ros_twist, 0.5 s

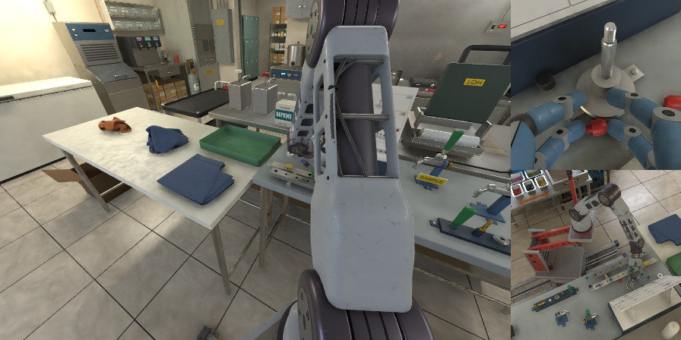R 706 -463 908, -2 -72 -70, -100 3 -1, 20, tips 18 -17 147, 18 18 147, -18 19 147, -18 -19 147. Base. Head -31 37. Camera 289 145 1388, 69 -41 -60, -52 -86 0

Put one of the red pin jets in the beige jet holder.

twist: {linear: {x: 0.000, y: 0.000, z: 0.000}, angular: {x: 0.00, y: 0.00, z: 0.00}}
gripper: {position: 0.007}
thumb: {thumb_x: 0.000, thumb_y: 0.013, thumb_z: -0.003}
index: {index_x: 0.000, index_y: -0.015, index_z: -0.006}
middle: {middle_x: 0.000, middle_y: -0.018, middle_z: -0.005}
ring: {ring_x: 0.000, ring_y: 0.018, ring_z: -0.005}
cmd_vel: {linear: {x: 0.000, y: 0.000}, angular: {z: 0.000}}
head: {pan: 0.00, tilt: 0.00}
